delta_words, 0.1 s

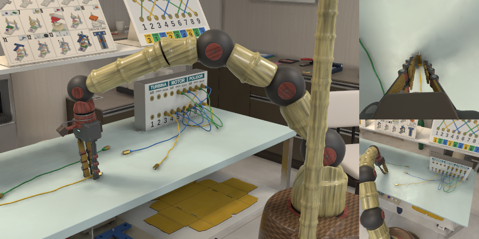R -276 625 1407, 6 100 6, 64 1 -76, 24. Base. Camera 1467, 0 30 95, 100 0 0

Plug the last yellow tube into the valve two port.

R right 1 down 4 tipright 1 close 24 B500500500
